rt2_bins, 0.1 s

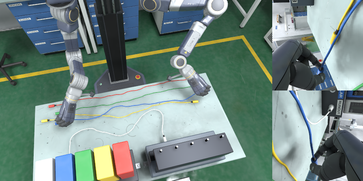R 498 -354 49, 5 -77 -64, 100 7 -1, 3, tips 15 34 124, 16 59 125, 7 44 67, -10 41 60, -21 40 54. L 493 419 50, 3 76 -65, -100 4 0, 3, tips 15 -34 124, 16 -58 125, 6 -44 67, -10 -40 59, -21 -40 54. Base. Camera 878 -53 943, -46 11 -88, 22 97 0

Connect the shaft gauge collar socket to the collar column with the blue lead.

0 136 133 133 129 127 148 255 128 128 128 127 127 128 128 128 128 128 128 128 128 128 128 136 120 132 128 129 109 255 128 128 128 128 128 127 128 128 128 128 128 128 128 128 128 128 128 128
